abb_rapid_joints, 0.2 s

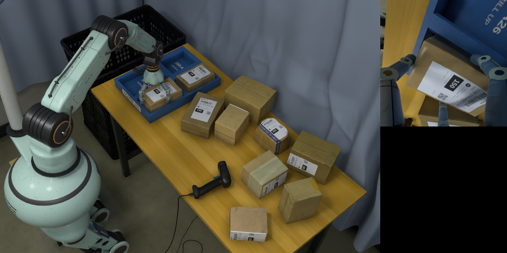R joints -23 58 78 -7 47 29, 510 216 77, -9 -10 -99, 100 -1 -9, 115, tips 0 -65 148, 57 31 147, -58 32 147. Torso joints 306. Base. Camera -182 -999 1467, 39 53 -76, 80 -60 -1
MoveAbsJ [-23.4,58.0,77.8,-7.3,46.5,29.0], vmax, fine, tool0;
g_MoveTo 114.9;
Set_thumb [0.0,-65.4,148.2];
Set_index [56.6,31.3,147.1];
Set_middle [-58.1,31.9,147.2];
Set_torso [306.1];
Set_base [0.0,0.0,0.0];

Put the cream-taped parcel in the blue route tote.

MoveAbsJ [-23.4,58.0,78.1,-7.3,46.1,29.1], vmax, fine, tool0;
g_MoveTo 120.0;
Set_thumb [0.0,-68.9,148.2];
Set_index [59.1,32.8,147.1];
Set_middle [-61.1,33.9,147.2];
Set_base [-0.2,0.0,0.0];
